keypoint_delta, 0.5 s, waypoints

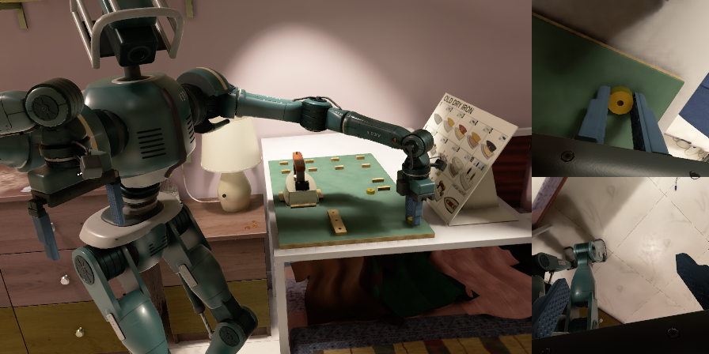R -302 328 616, 0 100 0, -56 0 -83, 110. L 354 571 1054, 0 100 0, 22 0 -98, 23. Base. Camera 603, -2 38 93, 100 6 0

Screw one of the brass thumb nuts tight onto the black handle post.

R500500500 L466401535507499511490499487
